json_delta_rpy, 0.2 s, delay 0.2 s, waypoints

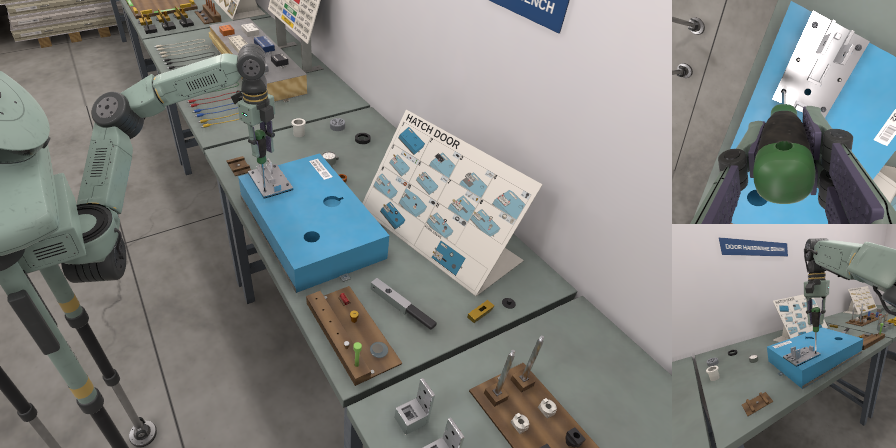R 699 180 256, -1 0 -100, 91 42 -1, 30. Base. Camera 349 -979 1042, 33 67 -67, 89 -45 0

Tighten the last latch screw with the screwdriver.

{"arm": {"position": {"x": -0.8, "y": -1.1, "z": -6.0}, "rotation": {"roll": -0.1, "pitch": -0.6, "yaw": -2.9}, "grip": 0.01}, "base": {"forward": 0.4, "left": 0.0, "turn_left": 0.0}}
